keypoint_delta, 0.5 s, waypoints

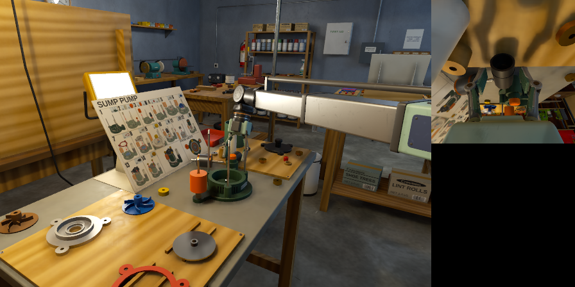R 76 377 964, -16 94 -30, 88 0 -48, 62. Base. Camera 406, 1 32 95, 100 -2 0

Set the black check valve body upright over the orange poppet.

R500508500532501483468501517 B500500500
